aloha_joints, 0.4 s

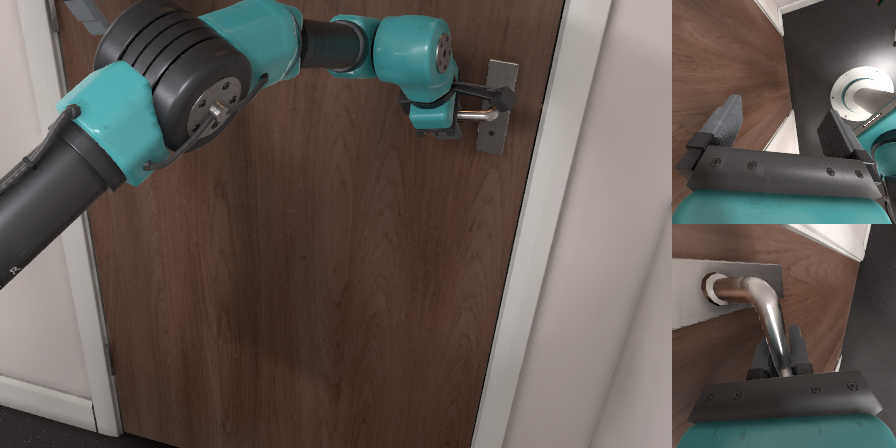R joints -25 64 58 -30 32 -98, 865 91 988, 54 26 -80, -48 -68 -55, 16. L joints -27 -5 127 -29 42 156, 446 193 1195, 43 -17 -89, -84 -44 -32, 94. Camera 226 -776 1581, 38 71 -59, 90 -44 4
[-0.473, -0.082, 2.212, -0.507, 0.737, 2.721, 1.00, -0.440, 1.117, 1.015, -0.519, 0.557, -1.719, 0.17]

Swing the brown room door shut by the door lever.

[-0.473, -0.082, 2.214, -0.507, 0.736, 2.723, 1.00, -0.432, 1.161, 0.790, -0.166, 0.785, -1.932, 0.38]
